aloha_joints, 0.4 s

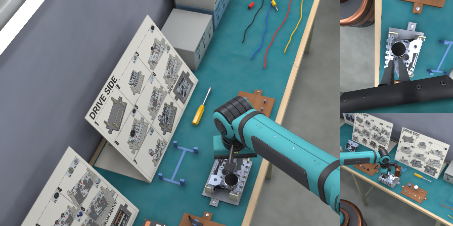R joints 17 -4 114 0 70 34, 575 -154 867, 1 -1 -100, 77 63 0, 11. Camera 178 419 2014, 45 -42 -79, -77 -63 -10
[0.289, -0.073, 1.991, -0.007, 1.213, 0.597, 0.10]

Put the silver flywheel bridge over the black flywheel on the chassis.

[0.234, -0.107, 2.042, 0.003, 1.205, 0.595, 0.07]
